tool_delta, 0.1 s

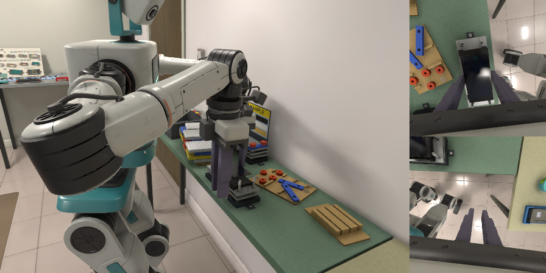R 41 324 508, 0 100 0, 35 0 -94, 20. L 97 408 782, 0 100 -8, -90 -4 -43, 64. Base. Camera 500, 1 37 93, 100 -2 0

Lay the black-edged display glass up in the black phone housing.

R500500500 L499500511500500500498 B500500500
